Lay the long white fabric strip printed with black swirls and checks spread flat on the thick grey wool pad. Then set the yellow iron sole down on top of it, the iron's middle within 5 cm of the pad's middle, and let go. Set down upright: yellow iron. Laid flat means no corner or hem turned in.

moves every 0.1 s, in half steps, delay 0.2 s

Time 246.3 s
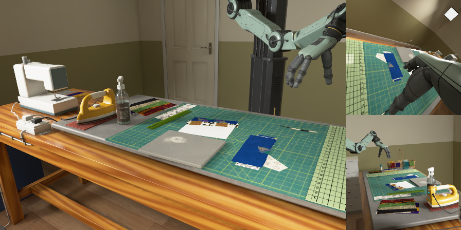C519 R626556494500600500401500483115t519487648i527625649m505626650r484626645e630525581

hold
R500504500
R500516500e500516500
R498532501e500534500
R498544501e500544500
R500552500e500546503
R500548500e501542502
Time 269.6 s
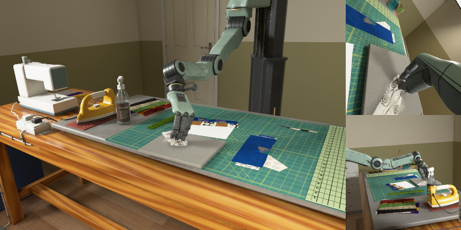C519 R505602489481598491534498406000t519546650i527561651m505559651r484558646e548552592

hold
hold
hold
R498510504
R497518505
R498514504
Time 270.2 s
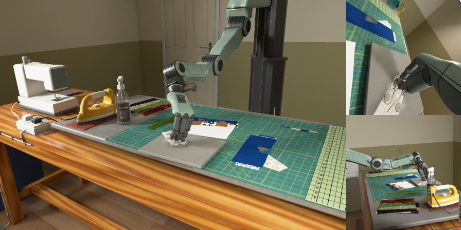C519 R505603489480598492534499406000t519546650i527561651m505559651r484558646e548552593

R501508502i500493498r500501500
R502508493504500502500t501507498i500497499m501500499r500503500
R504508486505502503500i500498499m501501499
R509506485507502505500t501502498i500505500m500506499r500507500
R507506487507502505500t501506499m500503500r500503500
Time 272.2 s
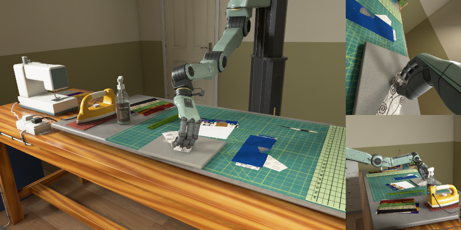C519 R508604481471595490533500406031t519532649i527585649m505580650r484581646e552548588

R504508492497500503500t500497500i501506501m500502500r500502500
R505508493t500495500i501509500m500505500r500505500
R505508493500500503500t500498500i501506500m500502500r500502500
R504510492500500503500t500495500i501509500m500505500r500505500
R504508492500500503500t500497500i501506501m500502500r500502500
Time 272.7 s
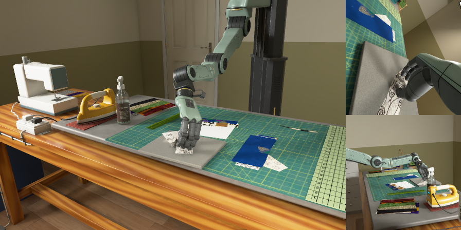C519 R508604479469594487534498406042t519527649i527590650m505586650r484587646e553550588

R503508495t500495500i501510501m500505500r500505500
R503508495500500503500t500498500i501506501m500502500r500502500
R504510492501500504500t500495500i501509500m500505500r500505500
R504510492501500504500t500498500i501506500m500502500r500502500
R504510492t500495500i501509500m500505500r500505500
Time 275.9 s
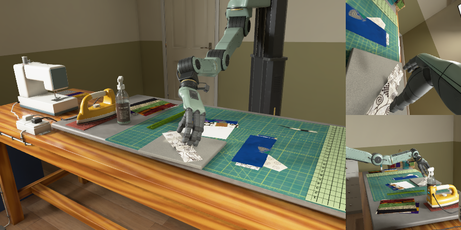C519 R509595474465592486534499406109t520493649i527620650m505623650r484620646e555546586

R493506508500502503500t500505500i500495500m500494500r500493500
R492506506t500504500i500495500m500495500r500496500
R492510506498500501500t500504500i500496500m500495500r500496500
R492512506498500501500t500504500i500496500m500495500r500495500
R494518505t500504500i500497500m500495500
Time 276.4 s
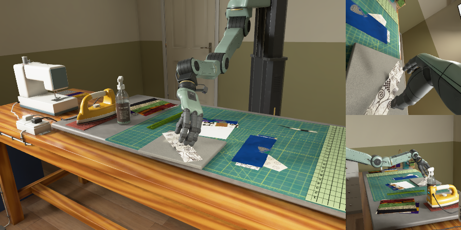C519 R507597476463592486533498406096t520499649i527613650m505615650r484615645e554550588

R495526504i500498500m500499500r500496500
R498532501t500506500i500497500m500498500
R500528500t499500500i501500500m500499500
R500522500t500501500i500499500
R502512499t500498500i500501500r500501500
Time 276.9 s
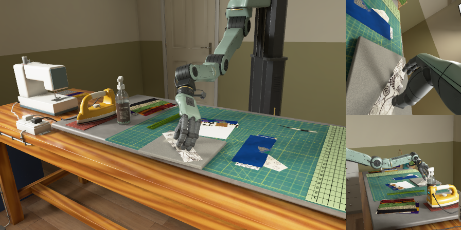C519 R506603477463592485533498406085t520505649i527608650m505610650r484610646e554551588

R503508497501500502500t500498500m500501500
R502508493t500494500i500505500m500504500r500505500
R502508493t500497500i501503500m500501500r500501500
R503508495t500495500i501507500m500504500r500504500
R503508495t500498500m500502500r500502500
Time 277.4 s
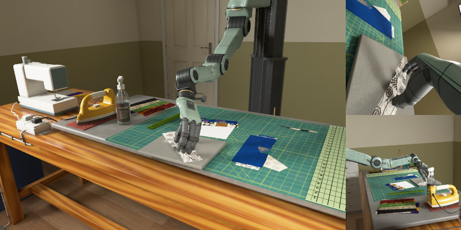C519 R506605476462591484533498406091t519501649i526610650m505612650r484612646e554550588

R503508495t501495500i502510499m500505500r500505500
R503508495t501497500i502506499m500502500r500502500
R503506495t501494500i502509499m500505500r500505500
R503506495t502491499i501509499m500507500r500507500
Rt502491498i501506500
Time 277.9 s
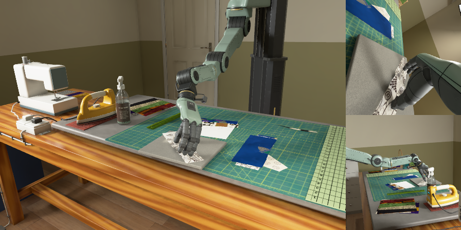C519 R506605475462591485533498406102t519496649i527618649m505616650r484616646e554547586

R502504499t502493498i501505499
R500494500
R500482500
R500464500t500502501i500498501
R501454502t499503501i499496501
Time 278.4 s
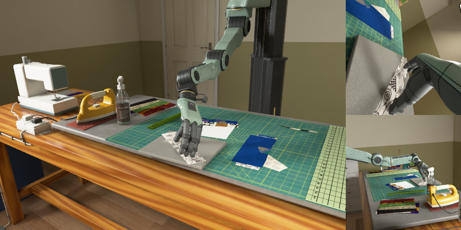C519 R507604474462591485533498406115t520486647i528627648m505622650r484623646e554546586

R501460502i499496501
R500474500t499502501
R500486500
hold
hold
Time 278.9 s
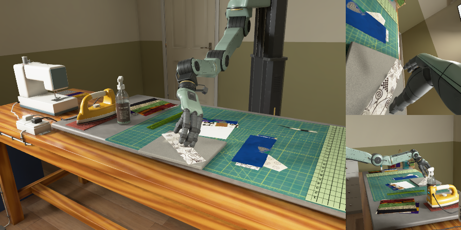C519 R507595474462591485533498406115t519489648i528623650m505623650r484623646e555546586

hold
R500500500500502500500
hold
hold
hold
R495490504499504498500i500499500
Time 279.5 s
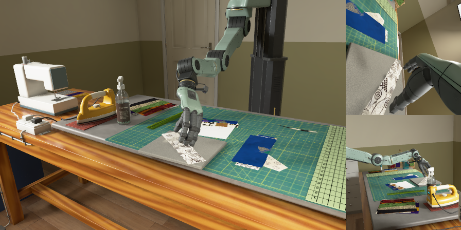C519 R507595474462591486532499405114t519490648i528623650m505623650r484623646e555546586

R490478510497510497500t500501500i500498500m500499500r500499500
R481460521495518497500
R474440529493528495500t500502500i500498500m500498500
R466422535491536492500m500498500r500498500
R462414539490540490500t500503500i500498500r500499500
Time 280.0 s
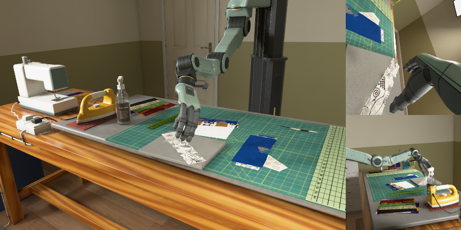C519 R503586478463592488518494402111t519491648i528621650m505622650r484622646e555551588

R457412542490542490500t500503501i500498501r500497500
R455414546488544492500t500507501i500495501m500498500r500496500
R451416550488546492500t500502500i500498500m500497500r500498500
R447422553490548490500t500503500i500499500m500499500r500497500
R441430558490548490500t500498499m500499500r500499500
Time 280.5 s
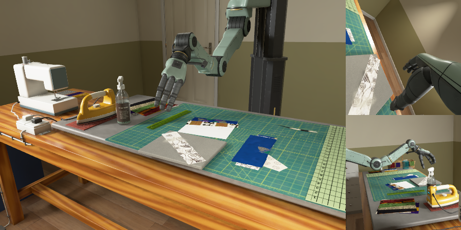C519 R493565489466594491481484403102t519497649i527616651m505619650r484618646e552553591

R436440564490548490500t500502500i500497500m500496500r500496500
R433450570487548490500i500499500m500499500
R428458573487550490500t500506501i500497500m500498500r500496500
R427470575490548490500t500502500i500499500m500498500r500499500
R425478576490546490500t500503500i500496500m500495500r500497500
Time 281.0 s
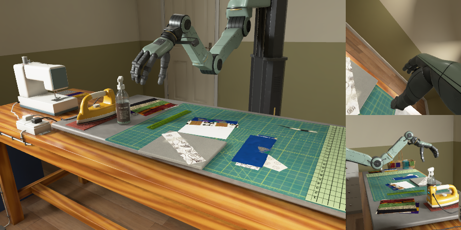C519 R476548507473596493439477425098t520498649i527615650m505616650r484615646e545550594

R425490579490546490500t500499500i500501500m500499500
R425496579491544492500t500504500i500498500m500499500r500497500
R425498579491542492500t500501500m500498500
R425498579489544493500t500503500i500496500m500495500r500497500
R425498579489544493500i500496500m500495500
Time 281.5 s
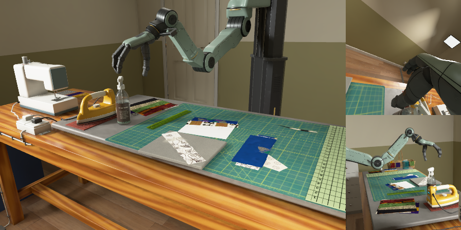C519 R455544528479598493411478461092t520502649i527612650m505613650r484611646e536548600

R426500577490542490500i499500500m501500500r500497500
R425500579490542490500t500506500i500498500m500499500
R425498579489542493500t500501500m500497500r500498500
R425500579489542493500t500502500i500497500m500495500r500498500
R426500577489542493500t500502500i500497500m500495500r500497500
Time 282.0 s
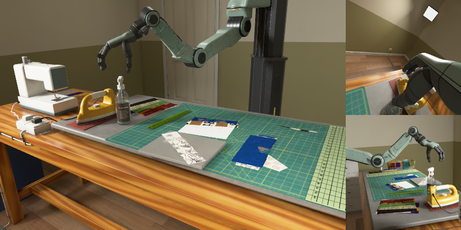C519 R434544550484598490401485503084t520506649i527609650m505609650r484608646e526541607

R428502579488544492500i500496500
R431506576490544490500m500497500r500497500
R442516562492538493500t500503500i500496500
R455526546492530496500t500501500i500500499m500499500
R462536539493524495500t500504500i500499500m500498500r500497500
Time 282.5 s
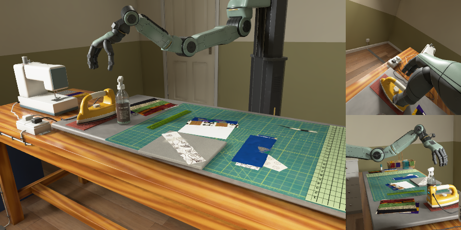C519 R414545571488598485410496544076t520508649i527604650m505603650r484604645e515525614

R466558535496514498500t500500499i500499500m500498500
R470582532t500503499i500496500m500497500r500497500
R479590522t500501500i500498500m500499500
R488576510t500505500i500496500m500498500
R495554504t500501500i500499500m499500500
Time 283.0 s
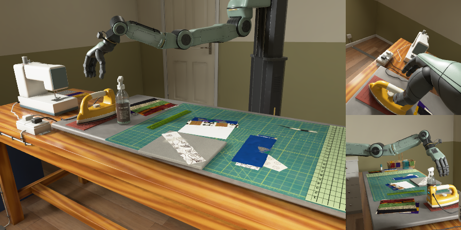C519 R404561581488598483418500557070t520512648i527601650m505600650r484600646e512524619

R500530503t500504500i500498500m500499500
R500512503t500499500
R498504501
hold
hold
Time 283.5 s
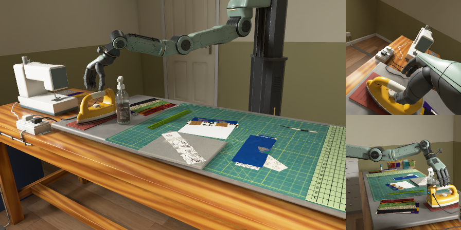C519 R403572582488598483418500557065t520515649i527598650m505599650r484600646e512528620

hold
hold
hold
R503510500
R506520498t500501500i500499500m500498500r500498500
R507532497t500504500i500498500m500499500
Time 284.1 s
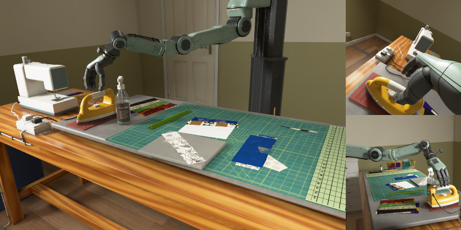C519 R403573582488598483418500557066t520514649i527598650m505599650r484600646e512529620

R506538498t500501500i500499500m500499500r500499500
R506542501t500504500i500497500m500496500r500496500
R501538502t500507500i500496500m500497500r500494500
R500530500t500501500i500499500m500499500r500499500
R500522500t500502500i500497500m500497500r500498500
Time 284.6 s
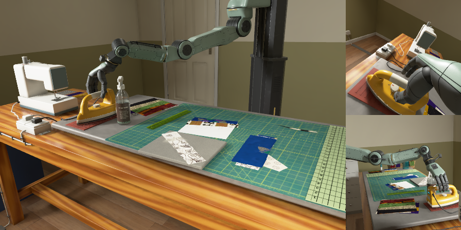C519 R405583582488598483418500557058t520518649i527595650m505595650r484595646e514535620

R500512500t500507499i500495499m500497499
Rt501519497i500489499m500493499
Rt499500500i501500500m500499500
Rt499496501i500501501m500500501r500498500
Rt499495502i500500501m500498501r500495500
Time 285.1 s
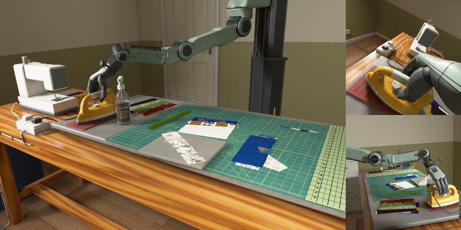C519 R405586582488598483418500557039t520531647i527587649m505590649r484593646e514535621

Rt500502500i500496500m500495500
Rt500505500i500494500m500494500r500495500
Rt500505500i500494500m500494500r500495500
Ri500495500m500495500r500495500
Rt500503500i500494500m500495500r500495500
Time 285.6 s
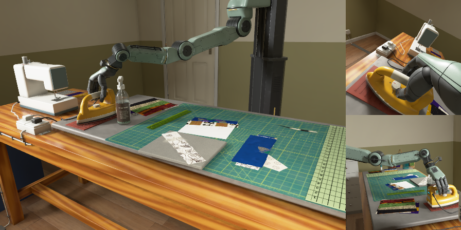C519 R405586582488598483418500557038t519528649i527584650m505585650r484587646e514535621

Rt500504500i500494500m500495500r500495500
Rt500504500i500495500m500495500r499495500
Rt500504500i500494500m500495500r499495500
Rt500504500i500494500m500495500r500495500
Rt500504500i500494500m500495500r500494500
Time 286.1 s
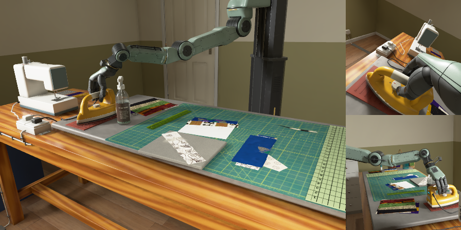C519 R405586582488598483418500557024t520533649i527576650m506578650r484579646e514535621

Rt500505500i500494500m500494500r500494500
Rt500505500i500494500m500494500r500494500
Rt500505500i500494500m500494500r500494500
Rt500505500i500494500m500494500r500494500
Rt499500500i500499500m500494500r500494500
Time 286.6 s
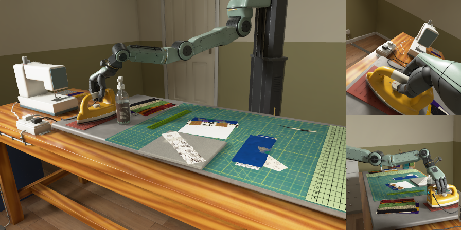C519 R405586582488598483418500557009t520540649i527567651m506569650r484570646e514535621

Rt500502499i500495498m500499499r500494500
Rt501516495i499488495m500497498r500493500
Rt503529489i499481492m500495496
Rt505538483i499477490m500491495
R501496502500500500500t504534484i499477490
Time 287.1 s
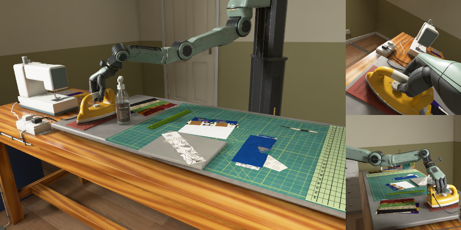C519 R405587582488598483418500557001t520544648i527565650m506562648r484560646e514535621

R498492501t504530486m500497498
Rt505527488i502475489
Rr501497498
hold
R501484502
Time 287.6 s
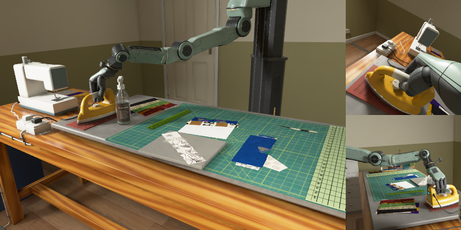C519 R405587582488598483418500557000t519549646i526565650m505558645r484560646e514535620

R501474502t504527488r501495498
R501460502
R503444500
R503444500
R504448502
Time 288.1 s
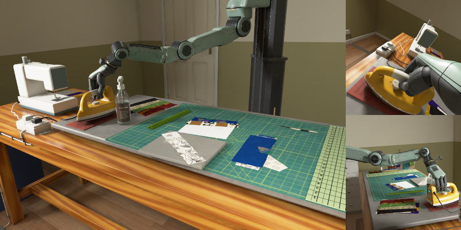C519 R404581582488598483418500557000t520549646i527565650m505558645r484559645e514534620

R504464502
R501478502
hold
hold
hold
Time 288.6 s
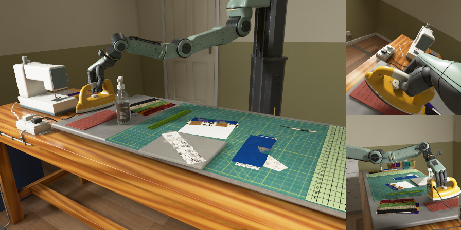C519 R404575581488598483418500557000t520549646i527565650m505558645r484558645e513532620

hold
hold
R504490502
R505488503
hold
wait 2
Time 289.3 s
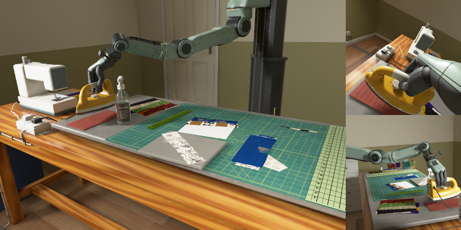C519 R405575582488598483418500557000t520549646i527565650m505558645r484558645e513533620

R506488508500496500500
R513488516500492500500
R519492526501488502500
R524492532500484500500t504526489
R529490536502482499500
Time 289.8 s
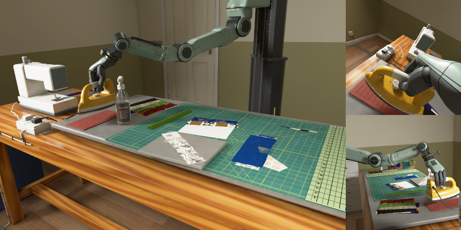C519 R407575585489598482415500552000t520549646i527565650m505558645r484558645e515542623

R532488543500478500500
R535488549500474500500
R540488555500470500500
R546488560500466500500
R550490562502464499500
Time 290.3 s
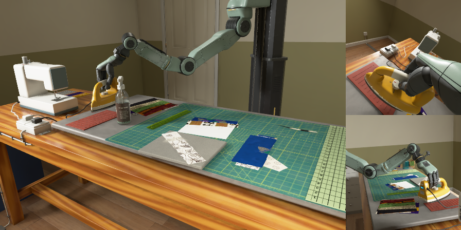C519 R416575597493598480405500531000t520548646i527565650m505558645r484558645e519561634

R554488557502462499500
R553488547499460498500
R553490534499460498500
R558490520500464500500
R563490505502474499500
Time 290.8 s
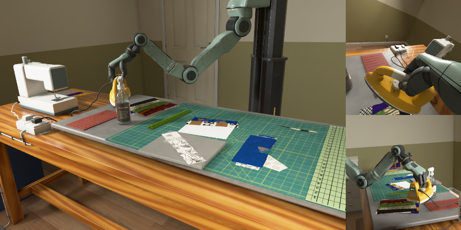C519 R430574610501598480400500496000t520548646i527565650m505558645r484558645e524574647

R569492490500484497500
R574490471t504526489r500495497
R573490454499496498500
R568490440
R564492436
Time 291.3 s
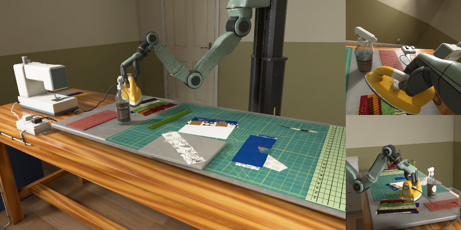C519 R449574606503598480402500482000t520548646i527565650m505558645r484557644e532582647

R563492434502498499500i499475488r501497499
R560492434
R558492432500496500500
R556492432
R552492430499498498500
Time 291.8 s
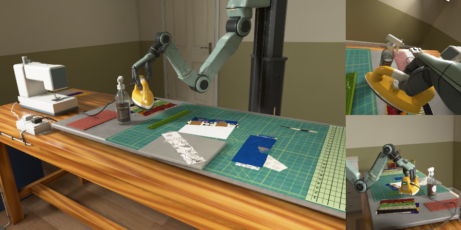C519 R465574587504598480402500480000t520548646i527564649m505558645r484558644e540585636

R549492427499498498500
R548492425
R544492424500496500500
R539492425
R535490423498498501500
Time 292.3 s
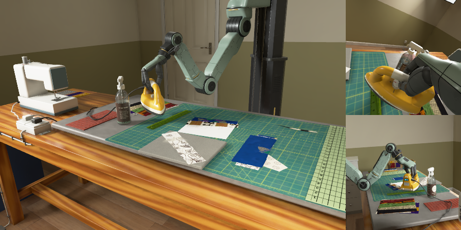C519 R479575567505598480403501478000t520548646i527564649m505558645r484558644e547585625

R533492420498496501500
R530492419
R529492418
R527490419500498500500
R527492419498496501500t503525489i498476489r501496498
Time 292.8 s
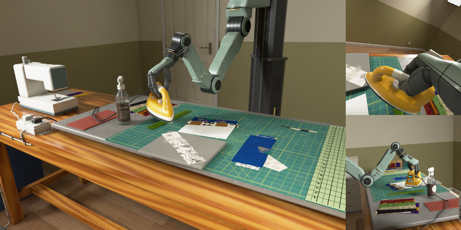C519 R487575544506598480403501476000t520548646i527564649m505558645r484558644e552580614

R526492417498496501500
R526492417
R526490417498498501500
R526490417498496501500
R526490417
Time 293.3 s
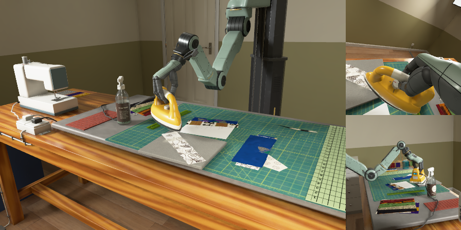C519 R494576520506598481403501474000t521548646i528564649m505557645r484557644e556572602

R526490420
R524490422497496503500
R524490424
R521492434
R517498451498498501500
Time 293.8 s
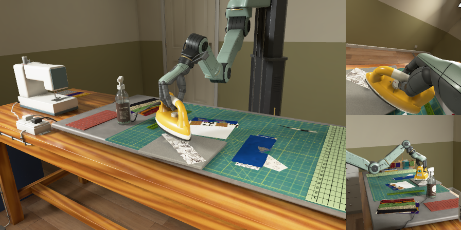C519 R501576497507598481404501471000t521548646i528564649m505557645r484557644e560559590

R509506467
R505514483
R502516493
R502518499
R501516502
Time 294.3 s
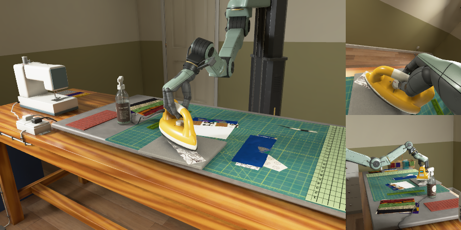C519 R504581488507598481404501471000t521548646i529564649m505557645r484557644e562554586

R501514504
R499506506
hold
Rt503524490
hold
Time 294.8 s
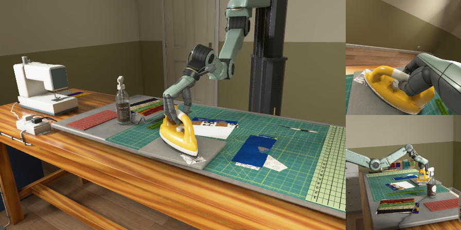C519 R504586488506598480404500470000t521548646i529563649m505557645r484557644e562556587

hold
R501502502t501514495i498487495r500498499
Rt500501500i500499500m500499500r500499500
Rt500499500i500501500m500501500r500501500
hold
Rt500500499i500500499m500502500r500502500
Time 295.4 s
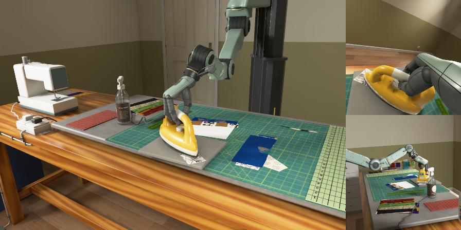C519 R504586488506598480405500470000t520546647i529565650m505557645r484557644e562556587

Rt500500499m500502500r500502500
Rt500496500i500504500m500505501r500505500
Rt500488502i500513500m499514503r500513501
Rt499484502i499517500m500517503r500519501
Rt499484502i499515500m500517503r500521501
Rt499486501i499512500m500517502r500513500
